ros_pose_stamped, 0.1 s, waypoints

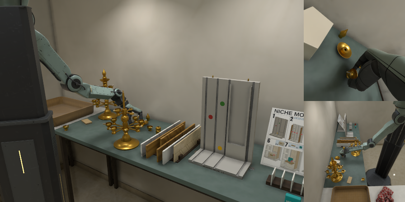R 397 -543 833, -26 -3 -97, 15 -99 0, 19, tips 19 29 149, 20 81 150, 8 53 86, -13 48 77. Base. Camera -1175 -429 1484, 95 -14 -29, -15 -99 -3
pose: {position: {x: 0.3970, y: -0.5434, z: 0.8333}, orientation: {x: 0.989, y: 0.073, z: -0.130, w: 0.007}}
gripper: {position: 0.0193}
thumb: {thumb_x: 0.0193, thumb_y: 0.0287, thumb_z: 0.1486}
index: {index_x: 0.0202, index_y: 0.0814, index_z: 0.1499}
middle: {middle_x: 0.0078, middle_y: 0.0528, middle_z: 0.0864}
ring: {ring_x: -0.0134, ring_y: 0.0483, ring_z: 0.0770}
base: {forward: 0.0000, left: 0.0000, turn_left: 0.000}

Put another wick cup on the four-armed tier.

pose: {position: {x: 0.3971, y: -0.5437, z: 0.8467}, orientation: {x: 0.989, y: 0.073, z: -0.130, w: 0.008}}
gripper: {position: 0.0044}
thumb: {thumb_x: 0.0202, thumb_y: 0.0403, thumb_z: 0.1466}
index: {index_x: 0.0212, index_y: 0.0714, index_z: 0.1479}
middle: {middle_x: 0.0079, middle_y: 0.0528, middle_z: 0.0803}
ring: {ring_x: -0.0134, ring_y: 0.0488, ring_z: 0.0719}
